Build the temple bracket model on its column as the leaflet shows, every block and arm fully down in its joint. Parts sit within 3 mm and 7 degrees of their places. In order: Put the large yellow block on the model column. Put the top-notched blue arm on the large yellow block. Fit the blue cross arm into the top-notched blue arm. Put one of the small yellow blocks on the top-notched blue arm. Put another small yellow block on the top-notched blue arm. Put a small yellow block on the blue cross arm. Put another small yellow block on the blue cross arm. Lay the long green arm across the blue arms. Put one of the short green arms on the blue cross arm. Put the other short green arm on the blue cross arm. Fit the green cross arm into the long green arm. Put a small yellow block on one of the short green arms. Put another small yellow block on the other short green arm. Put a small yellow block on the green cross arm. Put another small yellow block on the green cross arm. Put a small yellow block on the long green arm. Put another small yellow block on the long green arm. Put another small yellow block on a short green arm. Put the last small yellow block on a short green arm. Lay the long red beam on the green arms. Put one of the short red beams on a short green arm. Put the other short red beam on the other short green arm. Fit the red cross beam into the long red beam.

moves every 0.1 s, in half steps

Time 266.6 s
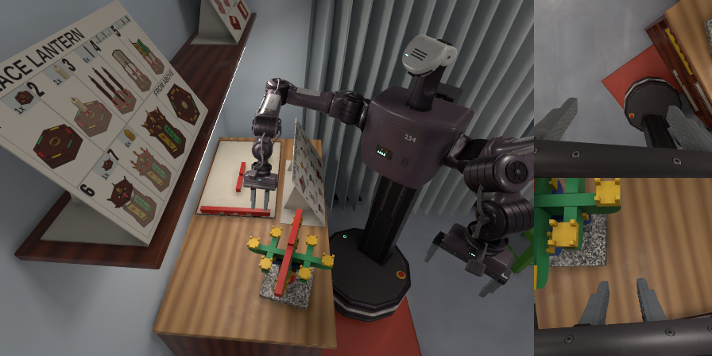C544 R485699422492591459402500519034e504639519 L602659336500600499429501570110e668592370

R462540587500496500500
R464540589500496500500
R464540589
R464540589502496501497
R466542590502496501497
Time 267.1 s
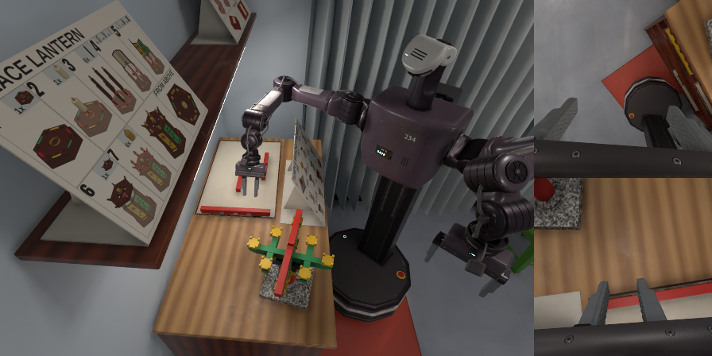C544 R474709448493591458401500515034e513645538 L603659336500600499429501570110e668592370

R466542590500496500500
R467540592
R469540593501496498500
R471540592
R471540592502496501500e537514535
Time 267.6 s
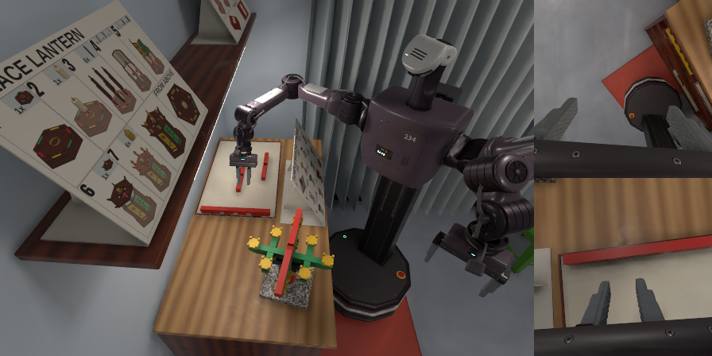C544 R465720475496590458401501511031e522649551 L603659336500600499429501570110e668592370

R473540592
R476540591500496500500
R478538583
R482536570502498501500
R486530550502498501500
